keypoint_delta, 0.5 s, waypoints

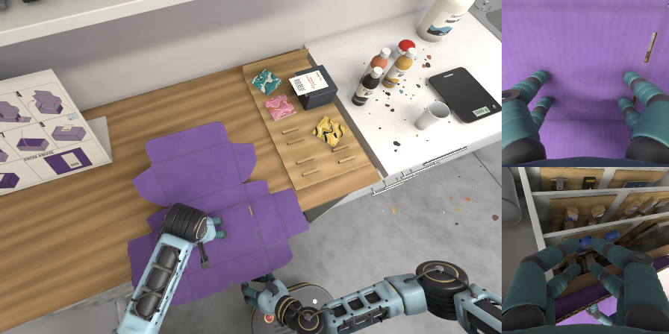R 2 781 -25, -62 64 45, -75 -33 -58, 13, tips 19 -14 131, 19 14 131, -19 14 131, -19 -14 131. L -127 722 88, 0 100 0, -95 0 -33, 87, tips 19 52 131, 19 -51 132, -19 -52 131, -19 51 131. Base. Camera 1638, 1 92 39, 100 -1 0

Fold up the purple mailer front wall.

R503460491503502501497499496t500500500i500500501m500499500r500500500 L500509499496500500504500503t500498500i500496499m500501500r500501500 B500500500
